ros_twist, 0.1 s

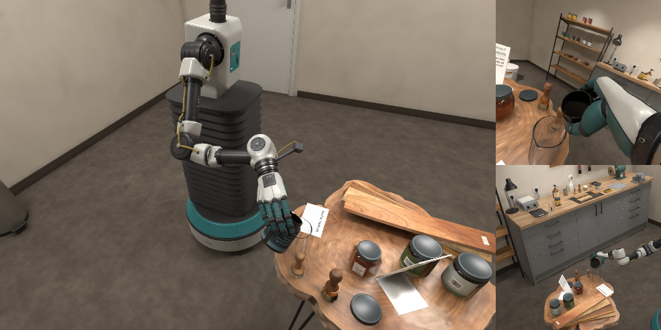R 525 -568 150, 48 -30 -82, 27 -84 47, 69, tips 14 6 124, 21 89 125, 4 91 125, -13 89 122, -27 86 109. Camera 632 -1017 721, -34 69 -64, 91 42 -3

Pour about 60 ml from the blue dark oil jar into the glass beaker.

twist: {linear: {x: -0.006, y: -0.001, z: -0.013}, angular: {x: -0.40, y: 0.30, z: 0.00}}
gripper: {position: 0.054}
thumb: {thumb_x: 0.000, thumb_y: 0.000, thumb_z: 0.000}
index: {index_x: 0.000, index_y: 0.000, index_z: 0.000}
middle: {middle_x: 0.000, middle_y: 0.000, middle_z: 0.000}
ring: {ring_x: 0.000, ring_y: 0.000, ring_z: 0.000}
little: {little_x: 0.000, little_y: 0.000, little_z: 0.000}
